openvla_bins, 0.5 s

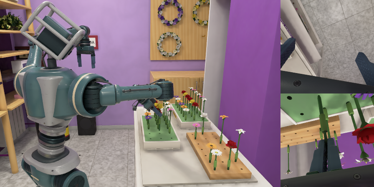R 118 125 1247, 71 67 20, -3 -26 97, 4. L -337 -175 1300, 0 96 27, -83 -14 54, 110. Base. Camera 639, 0 -96 -26

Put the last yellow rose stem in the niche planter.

129 142 132 128 128 128 1 128 128 128 128 128 128 255 128 128 128
